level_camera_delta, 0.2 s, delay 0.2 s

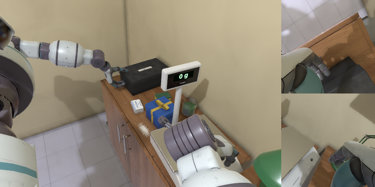R 189 543 329, 0 100 0, 89 0 45, 119, tips 21 -14 152, 30 130 154, 6 130 155. L -125 733 1122, 80 37 46, 32 -93 19, 68, tips 21 -13 153, 30 -102 155, 5 -102 155. Camera 1644, -1 62 79, 100 1 0

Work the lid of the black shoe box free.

R500500500 L509501505500500500499t500500500i500501500m500500500
